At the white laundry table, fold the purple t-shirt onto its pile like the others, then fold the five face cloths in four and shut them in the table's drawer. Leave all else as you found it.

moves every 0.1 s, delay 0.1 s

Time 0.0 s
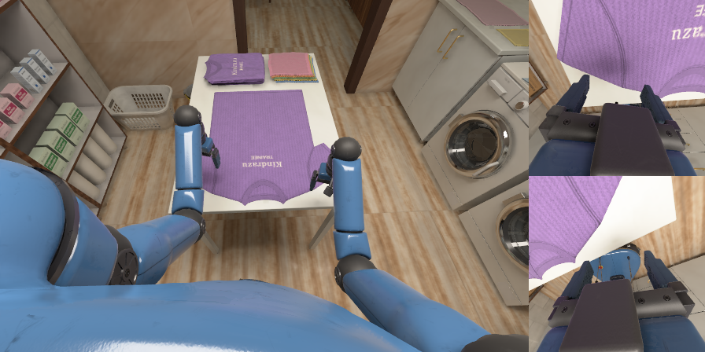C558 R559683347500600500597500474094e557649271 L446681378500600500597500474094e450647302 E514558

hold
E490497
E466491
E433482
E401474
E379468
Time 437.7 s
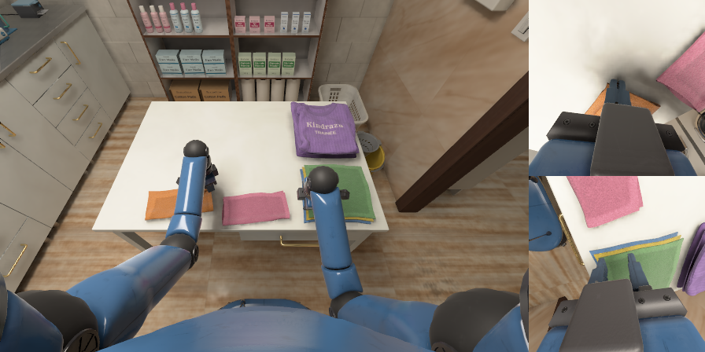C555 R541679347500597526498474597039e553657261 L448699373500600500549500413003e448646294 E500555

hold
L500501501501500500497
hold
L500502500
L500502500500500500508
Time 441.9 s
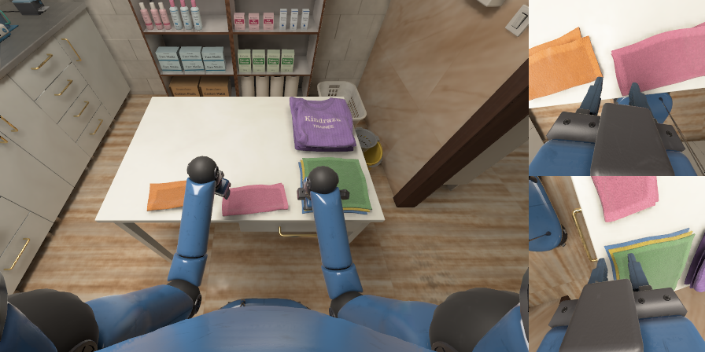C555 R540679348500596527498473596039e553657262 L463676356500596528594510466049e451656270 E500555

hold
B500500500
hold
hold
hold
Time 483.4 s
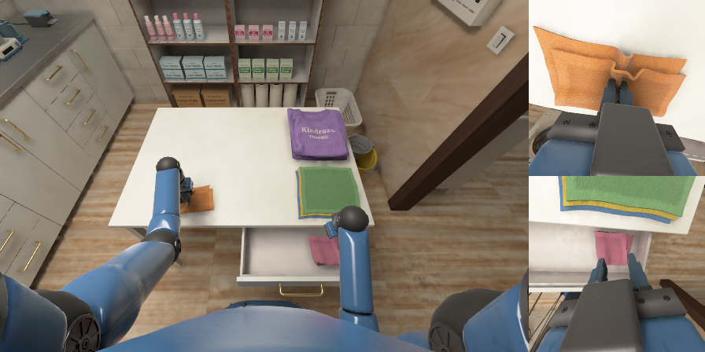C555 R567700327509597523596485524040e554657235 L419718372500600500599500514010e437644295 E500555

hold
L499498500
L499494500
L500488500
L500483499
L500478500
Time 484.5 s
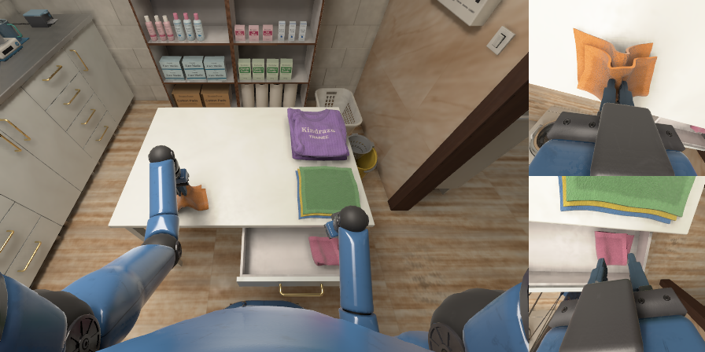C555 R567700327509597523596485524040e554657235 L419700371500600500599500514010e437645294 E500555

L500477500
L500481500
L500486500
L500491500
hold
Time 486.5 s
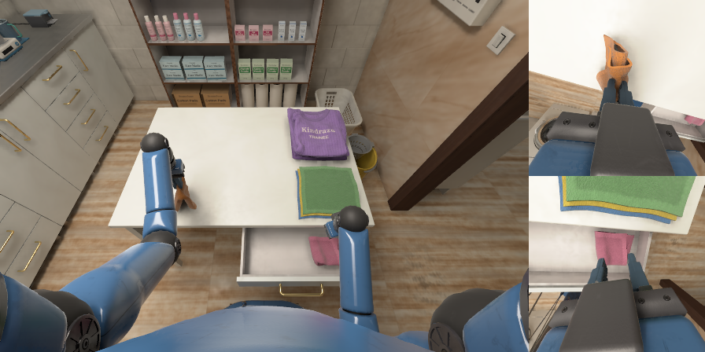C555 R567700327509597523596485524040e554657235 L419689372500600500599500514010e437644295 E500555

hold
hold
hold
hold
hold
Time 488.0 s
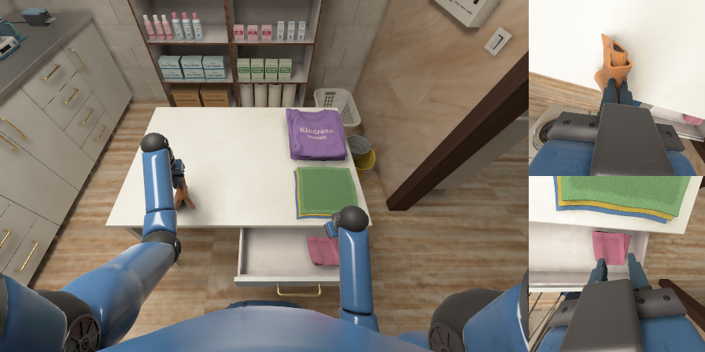C555 R568699327510597523596485524040e559657236 L420689372501600500599499514010e442644295 E500555

B503449500
B503444500
B503442501
B503442501
B503443501
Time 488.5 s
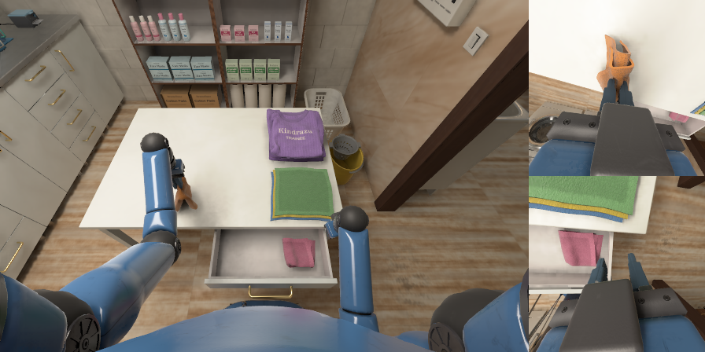C555 R567700327509597523596485524040e557657235 L419689372500600500599500514010e440644295 E500555

B503447501
B503453500
B502461500
B502470500
B501480501
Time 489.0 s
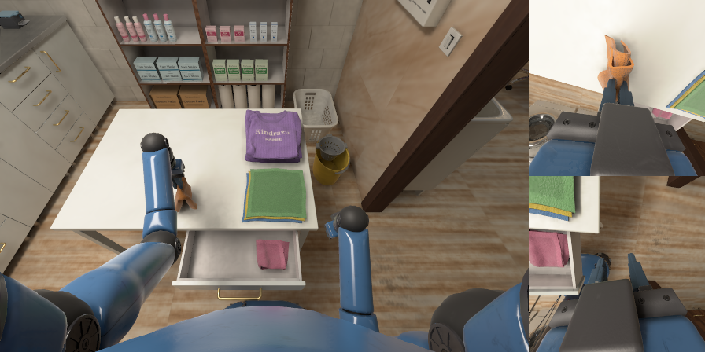C555 R566700327509597523596486524040e554657235 L418689371499600500599501514010e437644295 E500555

B500491500
hold
hold
hold
hold
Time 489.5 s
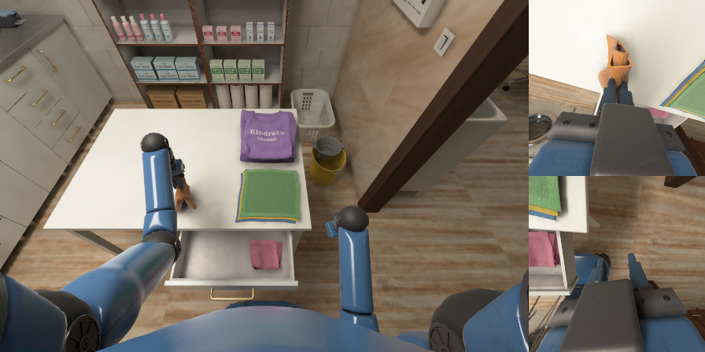C555 R568700327509597523596485524040e555657235 L419689372500600500599500514010e437644295 E500555

hold
B500500500
hold
hold
hold
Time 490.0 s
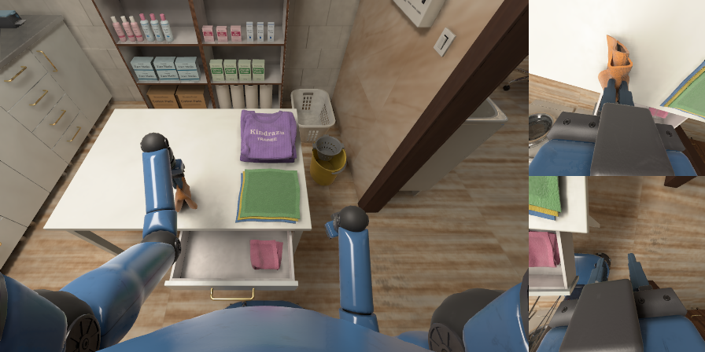C555 R567700327509597523596485524040e554657235 L419689372500600500599500514010e437644295 E500555

hold
hold
hold
hold
hold
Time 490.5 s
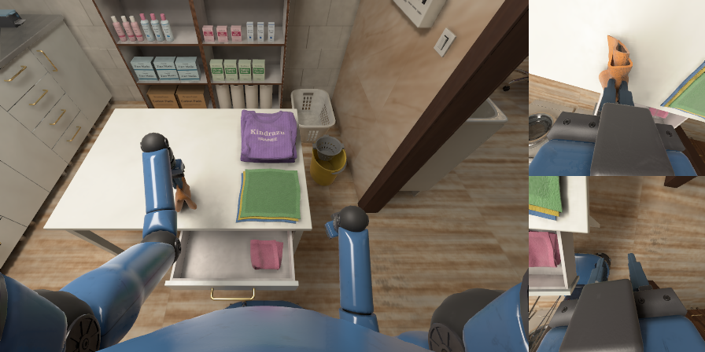C555 R567700327509597523596485524040e554657235 L419689372500600500599500514010e437644295 E500555

hold
hold
L498500496501500500500
L496499491502500500500
L493499483503501500500
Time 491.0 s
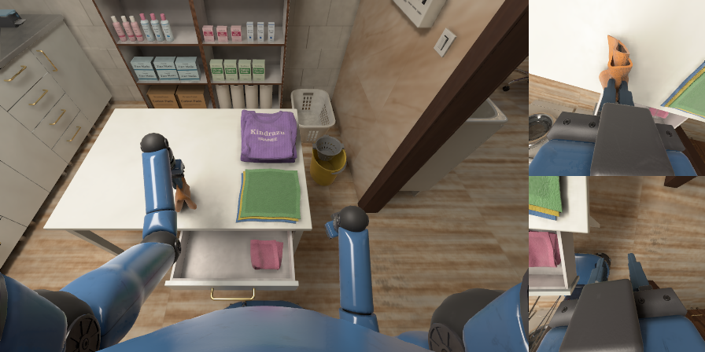C555 R567700327509597523596485524040e554657235 L418689370500600501599500514010e437645293 E500555

L490500477503502500500
L487500472504503501500
L485500469505503501500
L485500467505502502500
L485500466505502503500
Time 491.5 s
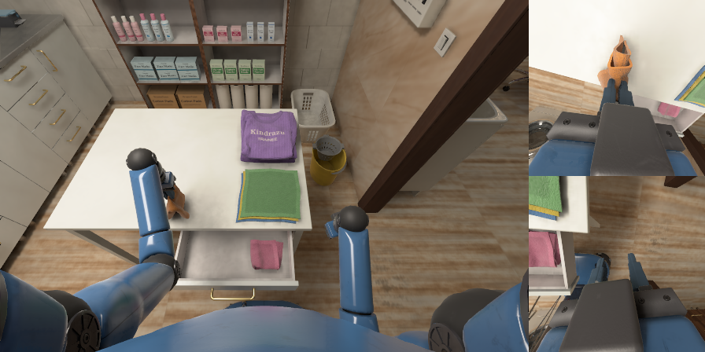C555 R567700327509597523596485524040e554657235 L412689357499600509600500510010e438653277 E500555

L486500467505503503500
L487501469505503504500
L488503470504502506500
L488505470503502508500
L488507470502502510500
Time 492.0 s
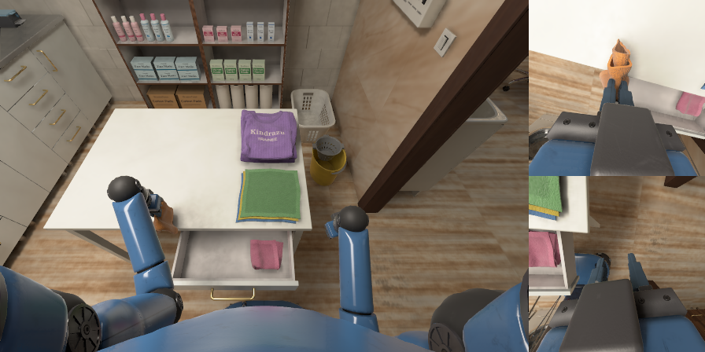C555 R567700327509597523596485524040e554657235 L404690339491598518600508506010e443657258 E500555

L488511469500502512500
L490513470497501514500
L491514473495500515500
L493515481495500514500
L496515488494500514500
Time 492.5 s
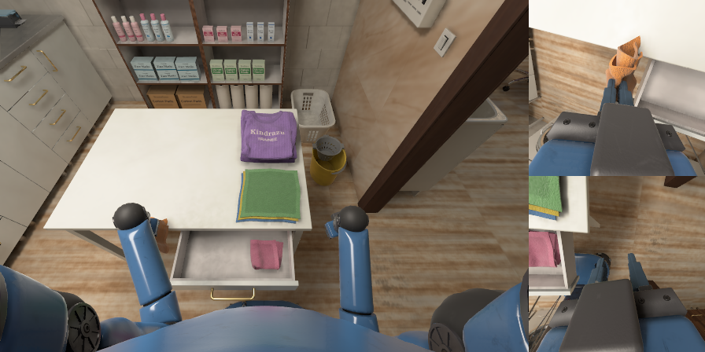C555 R567700327509597523596485524040e554657236 L398696324468594515595532502009e450658243 E500555

L501516494494499514500
L507516498495498515500
L513516499495498516500
L517516500495498516500
L518515500496498513500
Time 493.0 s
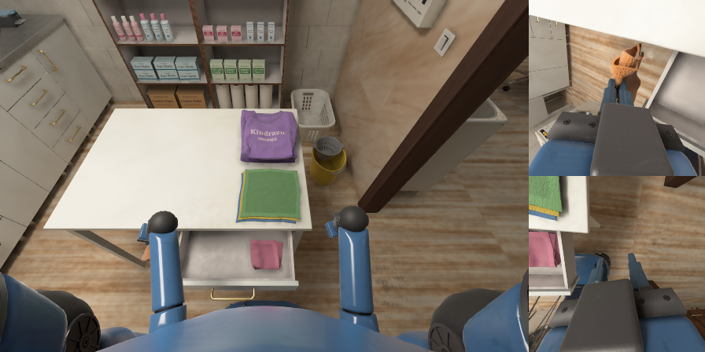C555 R567700327509597523596485524040e554657235 L401705321442582505582558500009e449657239 E500555

L518514500497499509500
L518513500498499505500
L517511500499499503500
L517509500500500502500
L518508500500500502500
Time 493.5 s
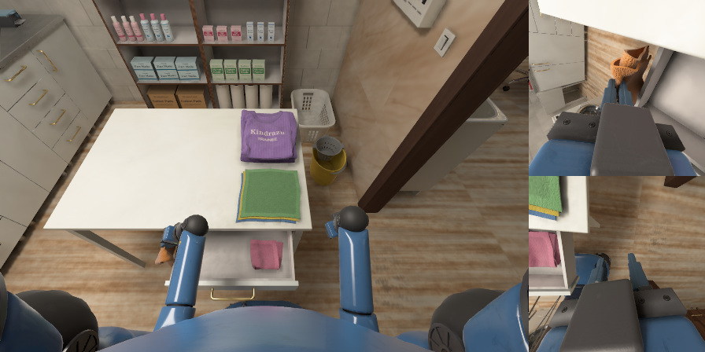C555 R567700327509597523596485524040e554657235 L411712321431573501573569499009e447658241 E500555

L518507500
L517507500500500501500
L517507500
L517507500
L516507500499500500500
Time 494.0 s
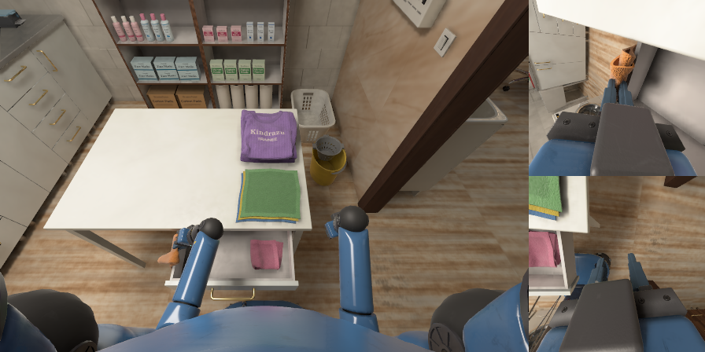C555 R567700327509597523596485524040e554657235 L421716321430571501571570500009e447658244 E500555

L515508500
L515510500500500500500
L515512500
L516514499500500500500
L516515500
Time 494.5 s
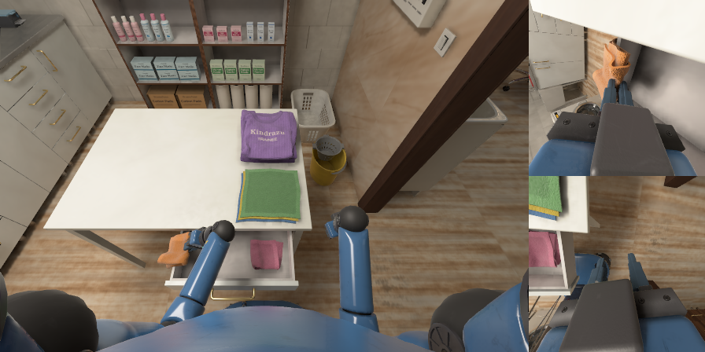C555 R567700327509597523596485524040e554657235 L429722321429571501571571499009e448658248 E500555

L516515500
L515514500
L513513500
L511511500
L508508500
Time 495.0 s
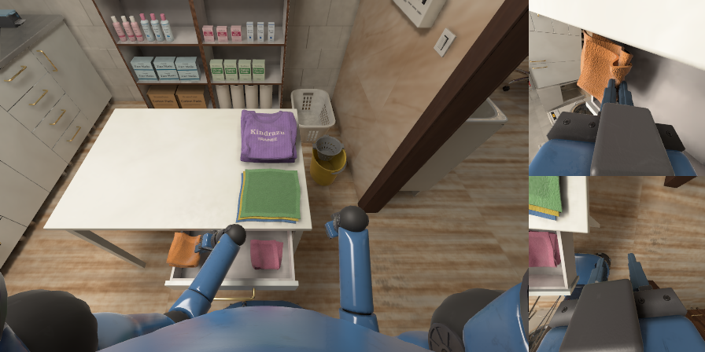C555 R567700327509597523596485524040e554657235 L437730321429571501571571499008e450658253 E500555

L505505500
L502503500
hold
hold
hold
L501501500
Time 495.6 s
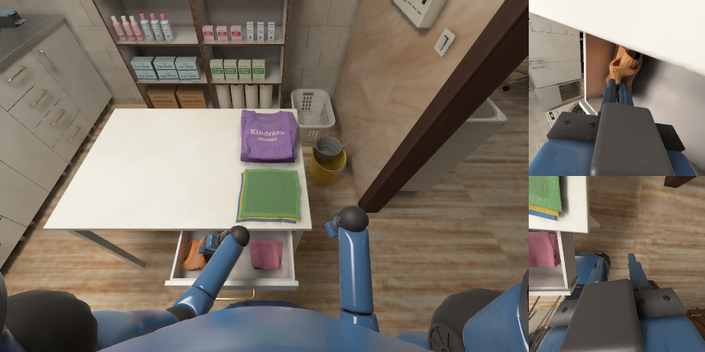C555 R567700327509597523596485524040e554657235 L439732321430571501571571499008e450658254 E500555

L503503500
L505507500
L506510499
L508512500
L509513501
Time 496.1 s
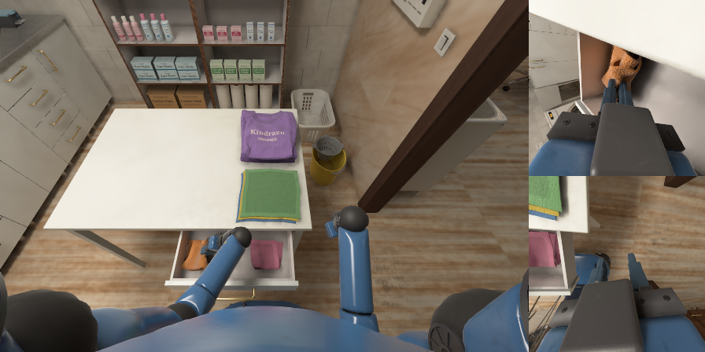C555 R567700327509597523596485524040e554657235 L442736320429571501571571499008e452657257 E500555

L509514500
L510513500
L509512500
L507511500
L505508499
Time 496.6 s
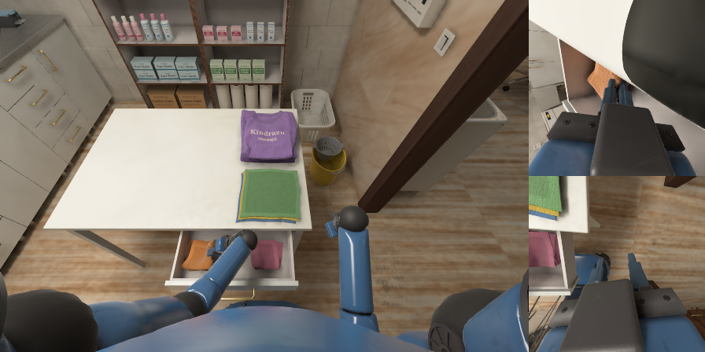C555 R567700327509597523596485524040e554657235 L446743321429571501571571499008e456656263 E500555

L503505500
L501502500
hold
hold
hold
L502500500
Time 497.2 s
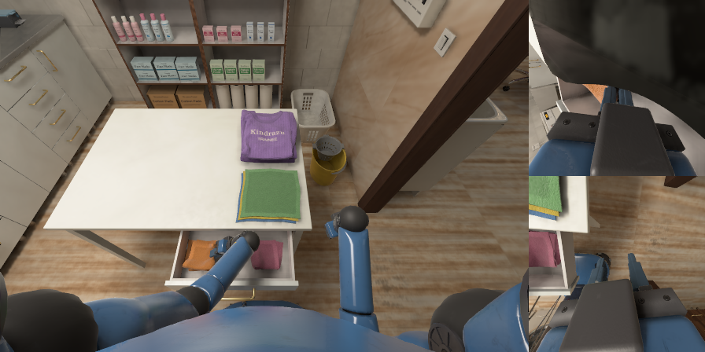C555 R567700327509597523596485524040e554657235 L448745321429571501571571499008e457656264 E500555

L504500500
L505500500
L506501500
L506501500
L504500500
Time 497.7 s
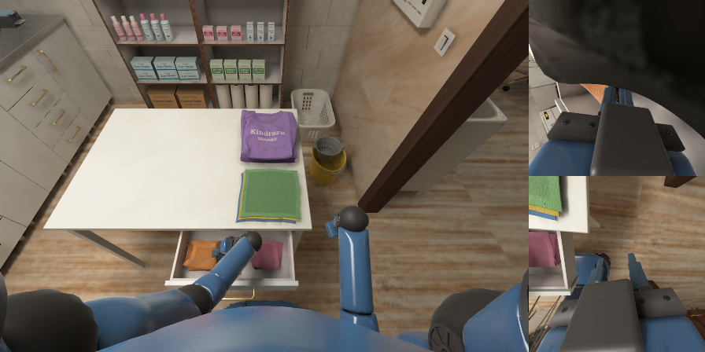C555 R567700327509597523596485524040e554657235 L450745321429571501571571499009e459655266 E500555

L502500499
hold
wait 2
L500499500500500500510
L501498500500500500515
L503497500
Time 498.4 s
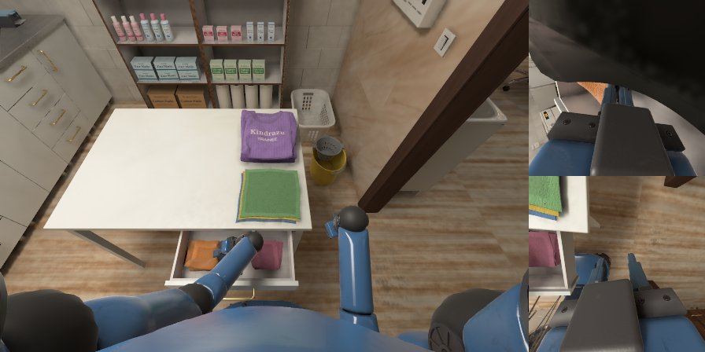C555 R567700327509597523596485524040e554657235 L451745320429571501571571499009e459655266 E500555

L504496500500500500524
L503496500
L502498500
L502499500
hold
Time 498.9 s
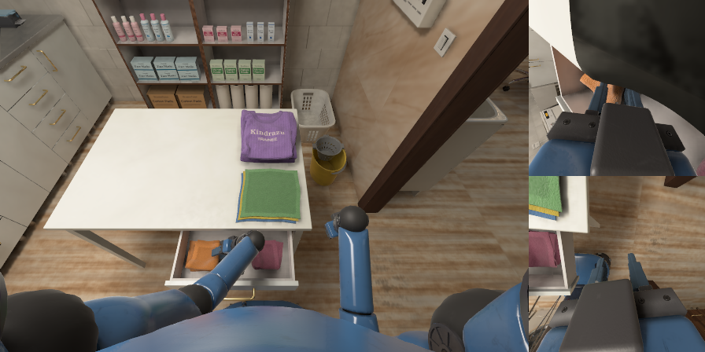C555 R567700327509597523596485524040e554657235 L453744320429571501571571499033e459656265 E500555

L501499500
L502499500
L504499500
L506498500500500499500
L509497500500500497500
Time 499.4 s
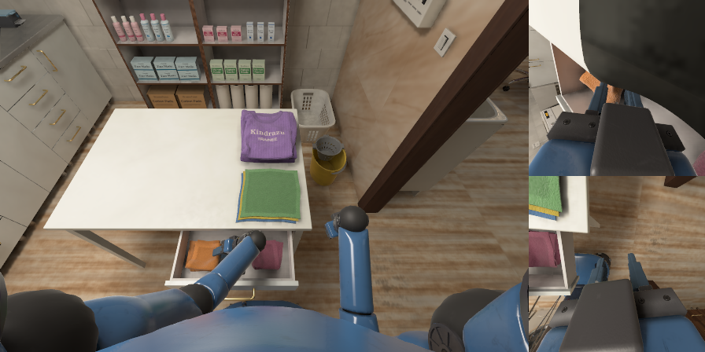C555 R567700327509597523596485524040e554657235 L454743320429571501571571499033e459655265 E500555

L511495500500500496500
L512494500500500495500
L512493500500500495500
L511492500500500495500
L509492500500500495500
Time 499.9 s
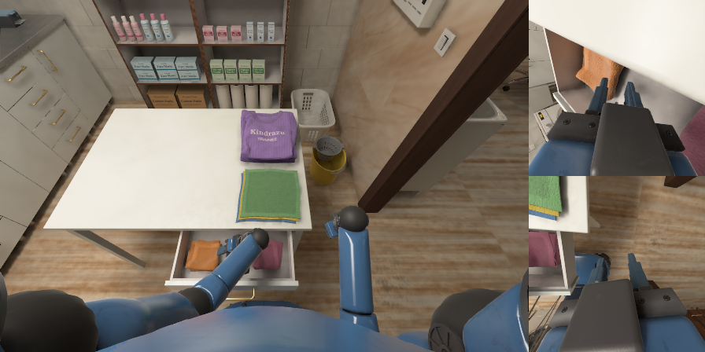C555 R567700327509597523596485524040e554657235 L460740321436576501576564499033e458656262 E500555

L507491499500501494500
L505488500501503494500
L504485501502505493500
L503481501502508492500
L503479501502510492500
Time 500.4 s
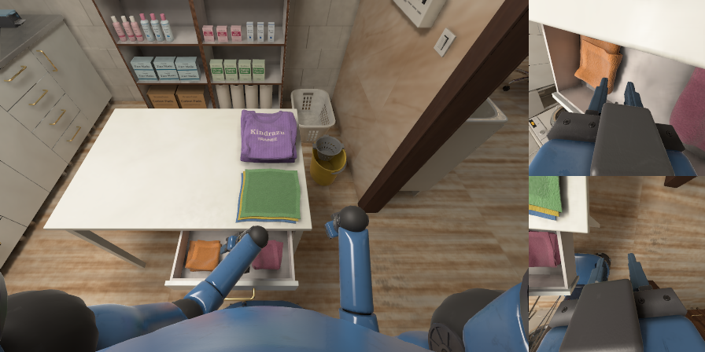C555 R567700327509597523596485524040e554657235 L464733321446584506584554495033e452658254 E500555

L503478501502511491500
L503476502501512491500
L503475502500513491503
L503475502500514491500
L502476501499513491500
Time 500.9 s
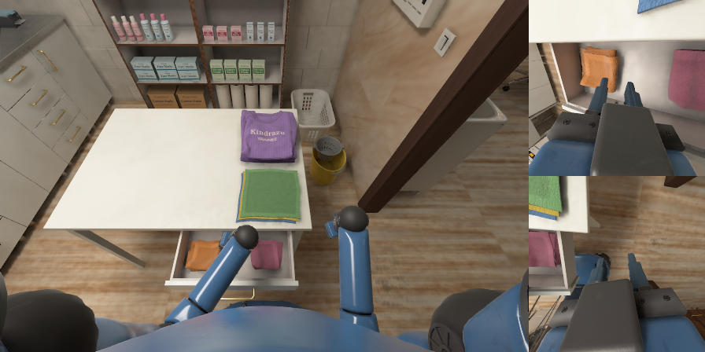C555 R567700327509597523596485524040e554657235 L466720321464592518589539476033e444658242 E500555

L502478501498512492500
L502480502497511493500
L501482502497510494500
L501485501498508496500
L501490501498506497500
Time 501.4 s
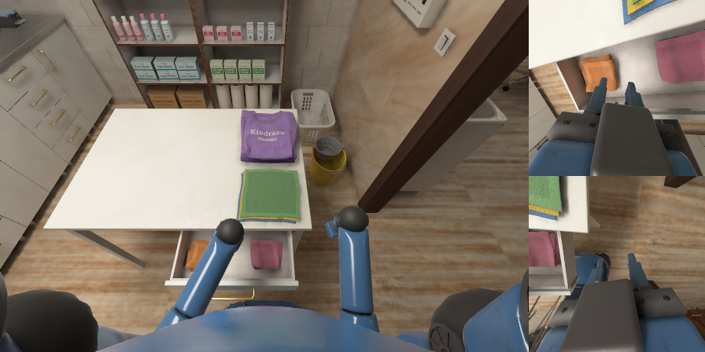C555 R567700327509597523596485524040e554657235 L466709322482596519586525455036e443657239 E500555

L500494500
L500497500500501499500
hold
L500500500
hold
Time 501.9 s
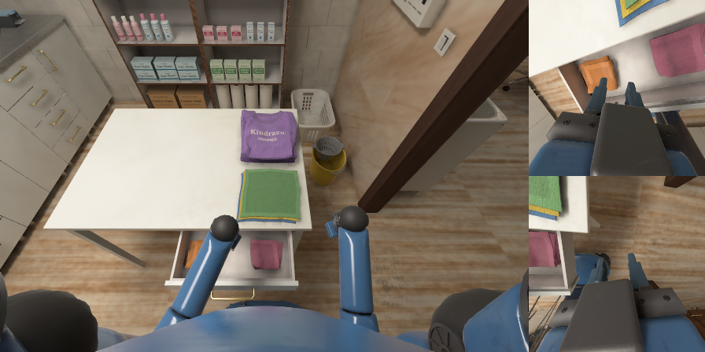C555 R567700327509597523596485524040e554657235 L467707322485597519584523451036e443657238 E500555

hold
R498499502500498500500 L501498502500501500500
R496498505500496500500 L502496505500503500500
R492496510499494499500 L504493508500505500500
R489494514499491499500 L505491512499507500500
R486493518499489499500 L507489516499508499500
R484493520499487499500 L508488518500510499500
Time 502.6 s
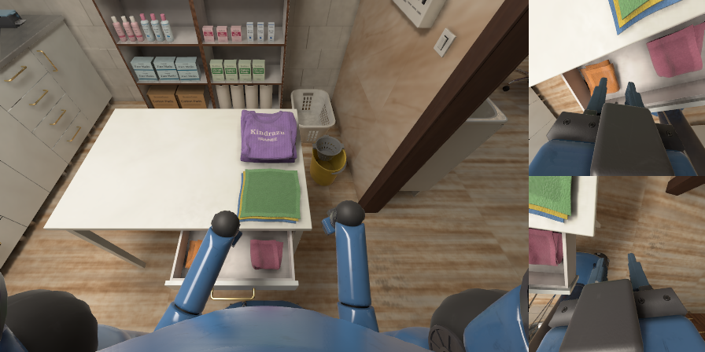C555 R563698332508597523592485536040e555658242 L469703327487597519580522444036e446658244 E500555

R482493522499486498500 L508487520500511500500
R482492523499485498500 L509487521499512500500
R482493524498485498500 L510488522499512499500
R481494523498485498500 L510490522499512500500
R482495522499485499500 L509492522499512500500
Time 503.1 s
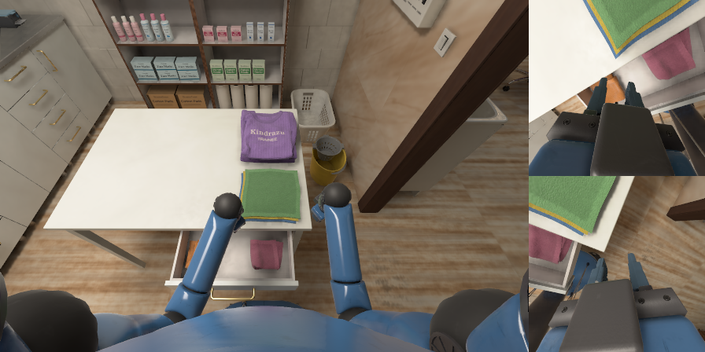C555 R554694345505598521578483560040e555657256 L474697338492598521566520428036e450658255 E500555

R484497521499486499500 L509494522499512500500
R484498520498486498500 L510496522498512500500
R484499520498486498500 L511497522498512500503
R483500521498485498500 L512498525498513501500
R483500522497484498500 L513499528497514501500
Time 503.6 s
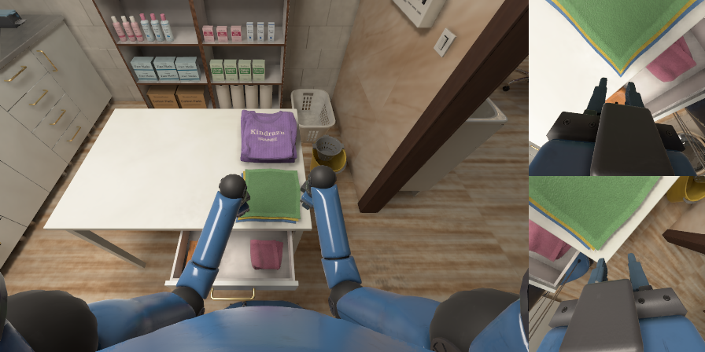C555 R545693356503598519558483580040e552655270 L480694350496598518547518414036e455655269 E500555

R483499523496483498500 L514499529496515500500
R482499523496483498500 L514498530496515500500
R482500522496483499500 L514498530497515501500
R483500521496484499500 L514498529497515501500
R484499520497485499500 L514498526496514501500
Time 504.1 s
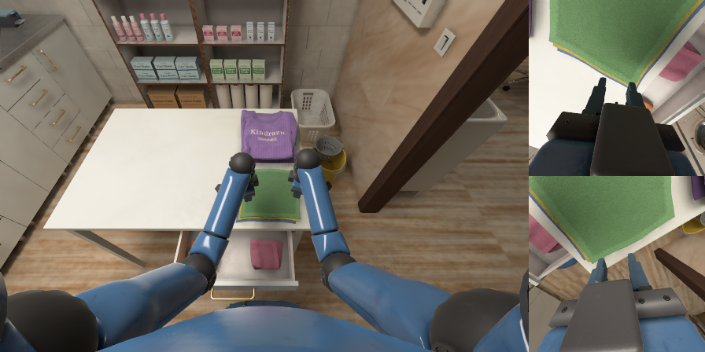C555 R535693369501599512529489595040e548648286 L488694366499599512520512403039e462648287 E500555

R485499518497486499500 L513498525496513500500
R488499515497488500500 L511499521497511500500
R490499513497490500500 L508499518498509500500
R493499509498493500500 L506499512499506500500
R495499505499496500500 L504499507500504500500
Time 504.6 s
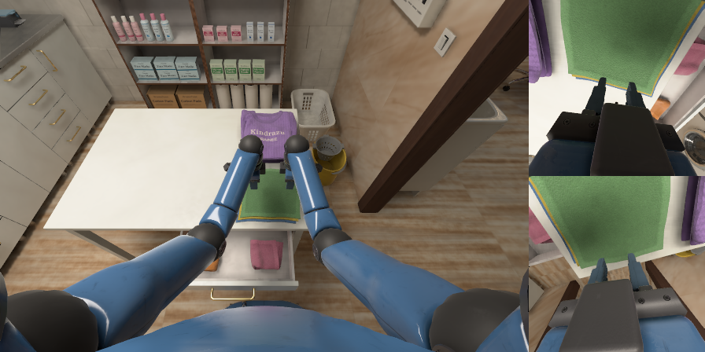C555 R528693378500600505506495600040e545642297 L494693378500600506499506400039e467639300 E500555

R498500502500498500500 L502499503500502500500
hold
hold
hold
R500501500 L500502500
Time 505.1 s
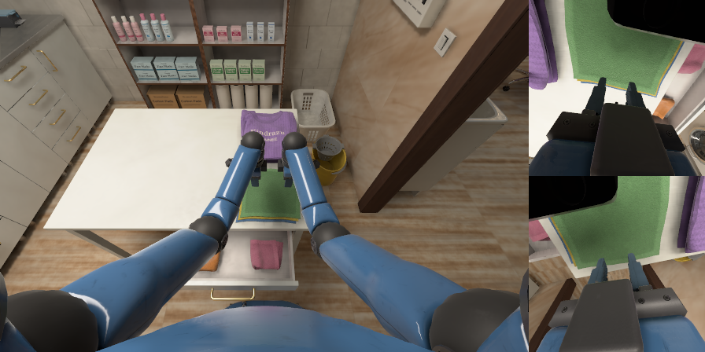C555 R527693379500600505504495600040e544641298 L494693380500600505496505400039e467638302 E500555

R500508500e500509500 L500509500e500509500
R500517499e500518500 L500517500e500518500
R500523499e500522499 L500523500e500522500
R500525501e500521500 L500524500e500521500
R500524500e500521500 L500523500e500521500
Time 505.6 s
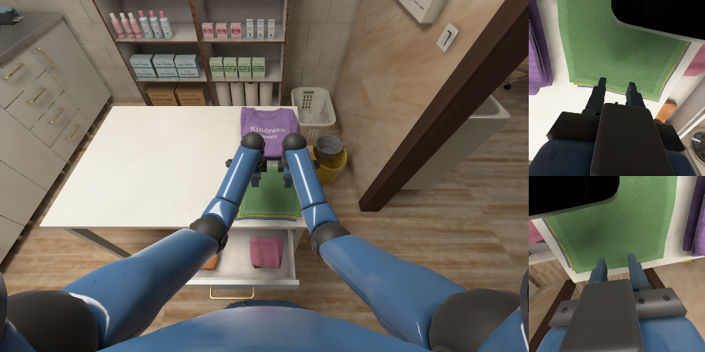C555 R527694379500600505504495600040e544642298 L494695380500600505496505400039e467639302 E500555

R500520500e500521500 L500520499e500521500
R500514500e500521500 L500514499e500520500
Re500513500 L500506499e500512500
hold
hold
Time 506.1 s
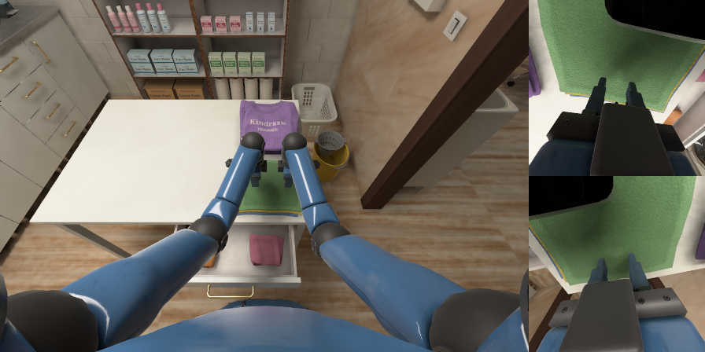C555 R527693379500600505504495600040e544641298 L494693380500600505496505400039e467638301 E500555

hold
hold
R500501497 L499501498
R501501493 L499501494499500500500
R502502488499500499500 L499502489
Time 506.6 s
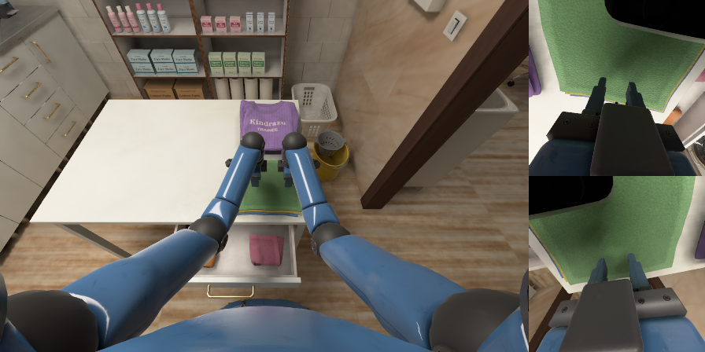C555 R527693378500600505504495600040e545642297 L494694379500600505496505400039e467639301 E500555

R503503484499501499500 L499502485
R503502481499501500500 L498502482499499500500
R503503477498501501500 L498503479
R503504476 L498504478498500500500
R504504476499501500500 L497504477498500500500
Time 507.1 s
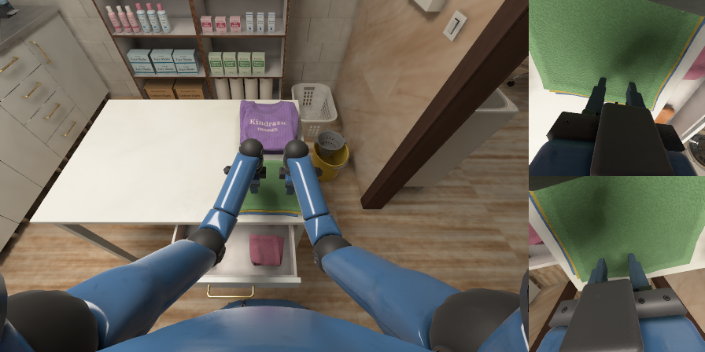C555 R529695368500600503505497600040e546648288 L493695370500600503497503400039e465644293 E500555

R504504476498502500500 L497504478498499500500
R503504477 L498504478
R503503480499501500500 L498503481
R503503482 L498503484499500500500
R502502487499501500500 L499502489
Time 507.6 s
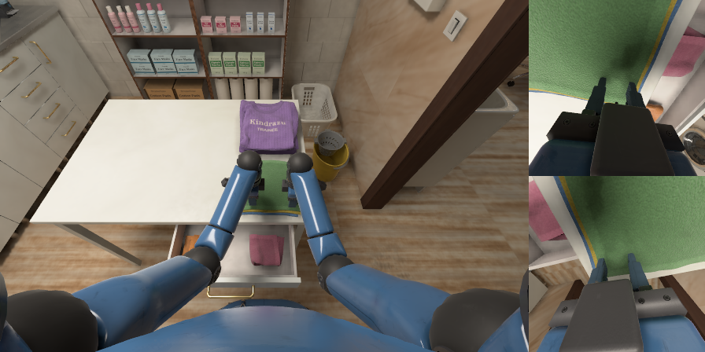C555 R531697356500600501508499600040e548652278 L492697359500600501498501400039e462649284 E500555

R501501492 L500501493499499500500
L500500497
hold
hold
R500501499 L500501498
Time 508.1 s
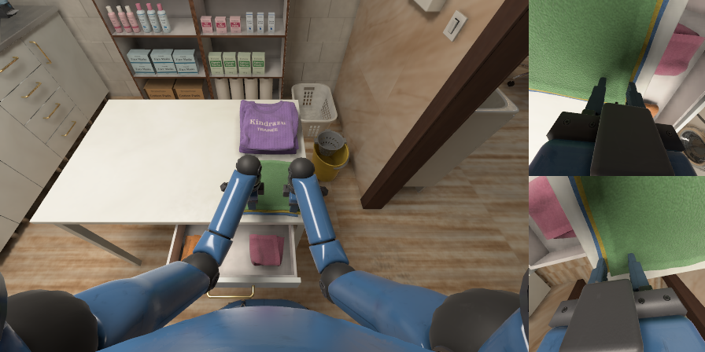C555 R531697353500600500508500600040e549653276 L491697356500600500499500400039e462650283 E500555

R500502498 L500502496
R499502498 L500503496
R499503498 L500503497
R500504499 L500503498
R500504500 L500503499
